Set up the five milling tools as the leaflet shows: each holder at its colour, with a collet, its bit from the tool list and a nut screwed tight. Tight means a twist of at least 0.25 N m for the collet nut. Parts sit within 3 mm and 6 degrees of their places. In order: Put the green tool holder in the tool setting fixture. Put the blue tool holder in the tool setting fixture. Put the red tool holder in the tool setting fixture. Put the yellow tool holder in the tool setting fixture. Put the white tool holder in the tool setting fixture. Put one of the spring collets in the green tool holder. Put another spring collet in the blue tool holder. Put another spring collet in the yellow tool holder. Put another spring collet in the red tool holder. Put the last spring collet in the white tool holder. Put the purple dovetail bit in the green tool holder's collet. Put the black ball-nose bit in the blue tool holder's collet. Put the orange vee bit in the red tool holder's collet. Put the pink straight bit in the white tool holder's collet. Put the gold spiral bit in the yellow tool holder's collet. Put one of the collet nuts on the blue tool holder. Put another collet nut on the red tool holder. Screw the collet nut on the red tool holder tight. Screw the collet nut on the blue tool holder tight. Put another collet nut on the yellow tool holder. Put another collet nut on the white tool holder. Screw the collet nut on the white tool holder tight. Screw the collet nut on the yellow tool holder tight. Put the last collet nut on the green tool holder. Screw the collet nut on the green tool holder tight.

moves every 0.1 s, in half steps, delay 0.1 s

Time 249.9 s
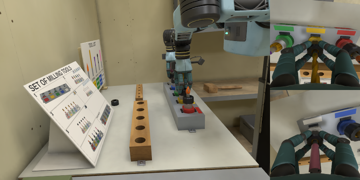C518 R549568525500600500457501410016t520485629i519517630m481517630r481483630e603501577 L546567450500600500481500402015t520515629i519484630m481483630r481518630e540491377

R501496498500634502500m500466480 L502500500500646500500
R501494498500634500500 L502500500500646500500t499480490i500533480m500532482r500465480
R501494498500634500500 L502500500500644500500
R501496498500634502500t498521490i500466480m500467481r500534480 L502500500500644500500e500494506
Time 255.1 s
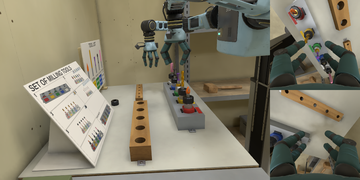C518 R512554545500600500463500593047t518469630i519531631m481531631r481469631e577502585 L532537461500600500412500548046t518531631i519469631m481469630r481531631e530475384

B523483502
B510493501
hold
hold
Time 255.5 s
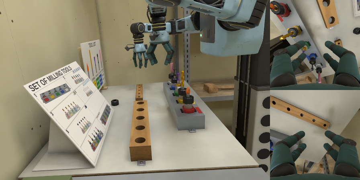C518 R506553550500600500463500593047t518469630i519531631m481531631r481469631e571502590 L527537465500600500412500548046t518531631i519469631m481469630r481531631e525475388

hold
hold
hold
hold
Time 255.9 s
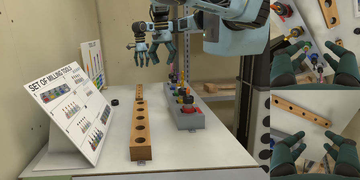C518 R506554550500600500463500593047t518469630i519531631m481531631r481469631e571502589 L526537465500600500412500548046t518531631i519469631m481469630r481531631e525475389

hold
hold
hold
hold
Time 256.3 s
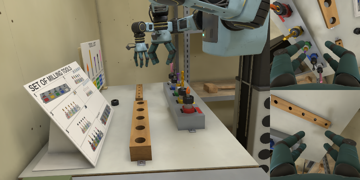C518 R506553549500600500463500593047t518469630i519531631m481531631r481469631e571502589 L527537465500600500412500548046t518531631i519469631m481469630r481531631e525475389

R491506488500494500500t500498500i500502500m500503500r500498500 L499500486
R480512470500488500500 L498500468
R461522444500472500500i500502500 L494498436
R444532419500454500500 L489500406
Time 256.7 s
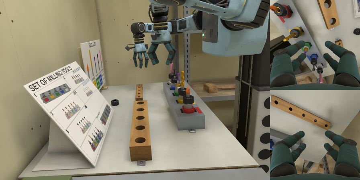C518 R504555547500600500459500591049t518467630i519532631m481533631r481467631e566504587 L526537462500600500412500548046t518531631i519469631m481469630r481531631e526476384

R431540406500438502500 L482500381e553512390
R425544399500426502500 L481500369
R425544399500420502500 L483500376
R427544401499416502500 L488500394
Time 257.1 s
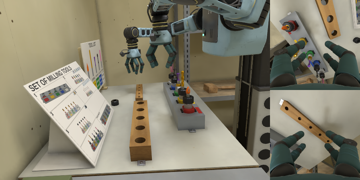C518 R490563529501600500425501566050t518467630i519533631m481534631r481467631e550510576 L523537440500600501412499548046t518531631i519469631m481469630r481531631e537479364

R428544403499414502500 L491500422
R428544403499412502500 L496500450
R426544401499414502500e429508392 L499500473
R424546402499418504500e438504384
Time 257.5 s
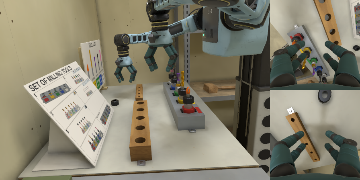C518 R479570515502600500404502527050t518467630i519533631m481534631r481467631e537513559 L521537430500600501412500548046t518531631i519469631m481469630r481531631e544482356

R429550409499430504500
R441552420499442504500 L502498500
R459548444499460504500
R478540469501474504500
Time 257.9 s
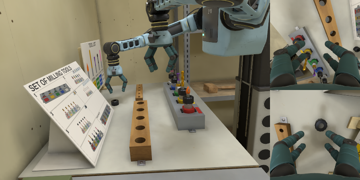C518 R466579499502600500401502486050t518467630i519533631m481534631r481467631e529515540 L521537428500600500412500548046t518531631i519469631m481469630r481531631e544482356

R491524488
hold
hold
hold
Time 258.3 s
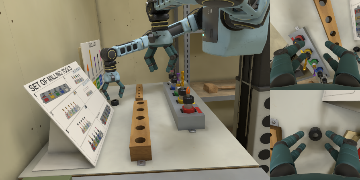C518 R464583497501600500402501479050t518467630i519533631m481534631r481467631e529516536 L521537429500600500412500548046t518531631i519469631m481469630r481531631e544482356

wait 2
R502500501
R503500503 L501498504
R503500505 L501498506
hold
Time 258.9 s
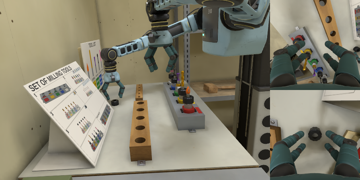C518 R464583497500600500402500479050t518467630i519533631m481534631r481467631e529516536 L521537429500600500412500548046t518531631i519469631m481469630r481531631e544482356

hold
hold
hold
R501506498498500500500t500504500i500495500m500495500r500505500
R501516498
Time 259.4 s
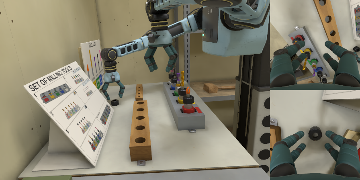C518 R464583497500600500402500479049t518467630i519533631m481533631r481467631e529516536 L521537429500600500412500548046t518531631i519469631m481469630r481531631e544482356

R503526497t500504500i500495500
R503532497t500504500i500495500m500495500r500505500
R504530499t500504500i500495500m500495500
R502524500t500504500i500495500r500505500
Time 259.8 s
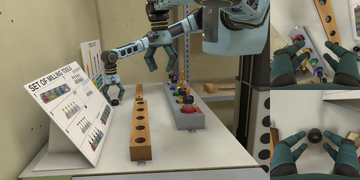C518 R464588496500600500402500479039t518472631i519527631m481528631r481473631e529518534 L521537429500600500412500548046t518531631i519469631m481469630r481531631e544482356

Rt500504500i500495500m500496500r500504500
Rt500504500i500495500m500496500r500504500
Rt500504500i500495500m500496500r500504500
Rt500504500i500495500m500496500r500504500
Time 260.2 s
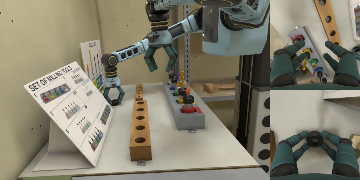C518 R464590496500600500402500479028t518477630i519521631m481523631r481477631e530519534 L521537429500600500412500548046t518531631i519469631m481469630r481531631e544482356

Rt500504500i500495500m500496500r500504500
Rt500501500i500500501m500496500r500499500
Rt500498500i500501500m500499500r500499500
R502496501t500510497i500482493m500484494r500517494
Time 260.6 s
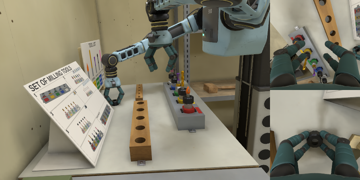C518 R464590496500600500402500479024t518479631i519519632m481520631r481478631e530519534 L521537429500600500412500548046t518531631i519469631m481469630r481531631e544482356

R504482501t500522491i500467482m500469485r500534484
R508464500500496500500i500468482m500470484r500533483
R524448496500478500500r500531484
R543442491500454500500m500472485
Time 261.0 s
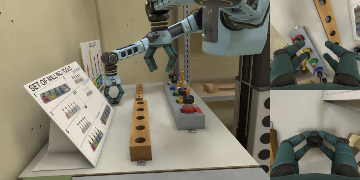C518 R466584496500600500404500472017t519483630i519516630m481516630r481482630e530517537 L521537429500600500412500548046t518531631i519469631m481469630r481531631e544482356

R563442486500428500500t500521490i500466480m500468482r500534480e506478558
R574446483500410500500t500524488i500463476m500465478r500538476
R580452484500398498500t499526486i500460472m500462474r500541472
R578458482500392498500
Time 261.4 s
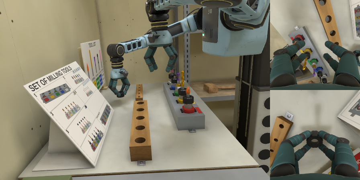C518 R476576493499600500426499433016t520484629i519516630m481516630r481483630e531514547 L521537429500600500412500548046t518531631i519469631m481469630r481531631e544482356

R576462483500388498500m500462474r500540473
R572466484501388498500t499524487
R570466484501386498500e503480520
R568468485501384498500e502478518
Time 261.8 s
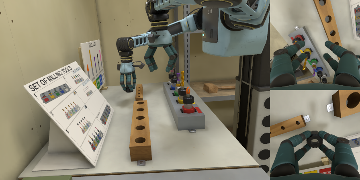C518 R490570490499600500491500400015t520484629i519516630m481516630r481483630e533512553 L521537429500600500412500548046t518531631i519469631m481469630r481531631e544482356

R566468485500384498500e502478516
R564468484500384498500e504484516
R564468486500384498500e503484514
R562468484500384500500e500480506
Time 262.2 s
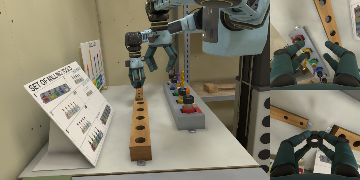C518 R500565487500600499549500413015t520484629i519516630m481516630r481483630e534508556 L521537429500600500412500548046t518531631i519469631m481469630r481531631e544482356

R563470486500382500500
R563470486500382500500
R564470486502384500500
R564470484502384500500t498524488i501459471m501462474r501540472
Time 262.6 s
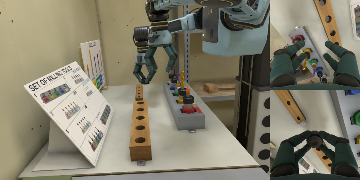C518 R510560485499600499594500466015t520484629i519516630m481516630r481483630e534505558 L521537429500600500412500548046t518531631i519469631m481469630r481531631e544482356

R564470484501386498500
R564468484500386498500i501460472m501462474r501540473
R566468485500386498500
R568468485500386500500e494482491
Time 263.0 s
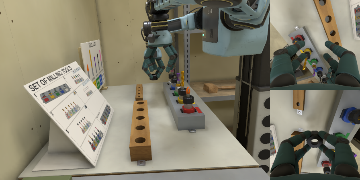C518 R521555482500600500594500533015t520484629i519516630m481516630r481483630e533503557 L521537429500600500412500548046t518531631i519469631m481469630r481531631e544482356

R570466484500388500500i501460472m501462474r501540473e492476492
R572464484500390500500i501460472m501462474r501540473
R576464483500392500500i501460472m501462474r501540473
R579466480500396500500i501460472m501462474r501540473
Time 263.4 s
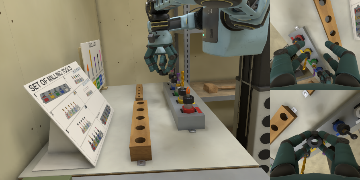C518 R533549479499600500553501585015t520484629i519516630m481516630r481483630e532499555 L521537429500600500412500548046t518531631i519469631m481469630r481531631e544482356

R578476482500410498500i501460472m502462474r502540473
R572486484500426498500i502460472m502462474r502540473
R553502489500448498500i502460472m502462474r502540473
R531512492500468500500i502460472m502462474r502540473
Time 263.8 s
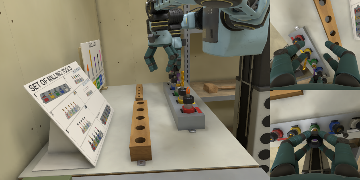C518 R546547476500600500506500600015t520484629i519516630m481516630r481483630e530498550 L521537429500600500412500548046t518531631i519469631m481469630r481531631e544482356

R516514496500484500500i502460472m502462474r502540473
Ri502460472m502462474r502540473
R502502501t498523488i502460471m502462473r502540472
Ri502460471m502462473r502540472
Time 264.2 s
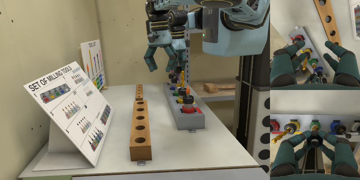C518 R547548475500600500501500600015t520484629i519516630m481516630r481483630e529499549 L521537429500600500412500548046t518531631i519469631m481469630r481531631e544482356

Ri502460472m502462474r502540473
Ri502460472m502462474r502540473
R502502501i502460472m502462474r502540473
R502506501i502460472m502462474r502540473
R501512504i502460471m502462473r502540472
R501520504i502460471m502462473r502540472
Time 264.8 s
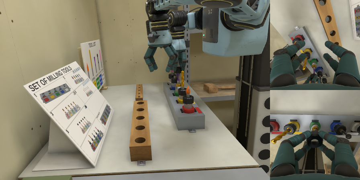C518 R547549475500600500502500600015t520484629i519516630m481516630r481483630e529500549 L521537429500600500412500548046t518531631i519469631m481469630r481531631e544482356

R502522501t498523489i502460472m502462474r502540473
R502522501i502460472m502462474r502540473
R502520500i502460471m502462473r502540472
R502518501i502460471m502462473r502540472
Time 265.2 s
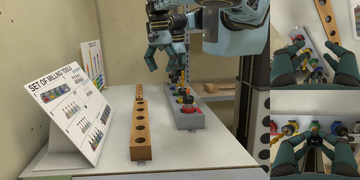C518 R546553475500600500502500600016t520484629i519516630m481516630r481483630e530502550 L521537429500600500412500548046t518531631i519469631m481469630r481531631e544482356

R502518501i502460471m503462473r503540472
R502518501i503460471m503462473r503540472
R502516501i503460471m503462473r503540472
Ri503460471m503462473r503540472
